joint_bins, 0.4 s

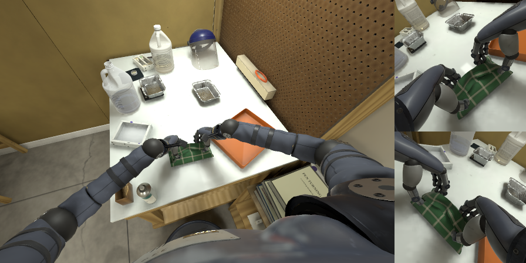R joints 33 44 -64 97 45 -43 37, 487 -133 930, -17 24 -96, 94 33 -8, 43, tips 15 18 124, 21 75 125, 4 78 125, -13 75 122, -28 78 109. L joints 31 20 -63 92 22 -57 54, 483 -30 930, -15 -25 -96, -96 25 8, 44, tips 15 -19 124, 21 -78 125, 4 -79 125, -13 -76 121, -27 -78 109. Torso joints 900. Base. Head -15 55. Camera 120 -19 1601, 55 -15 -82, -26 -97 0

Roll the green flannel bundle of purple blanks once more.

128 126 127 127 120 131 126 90 128 132 128 128 125 128 128 126 128 128 125 128 128 125 128 128 128 126 126 123 133 125 86 128 128 129 128 133 128 128 134 128 128 131 128 128 132 128 128 128 128 128 128 128
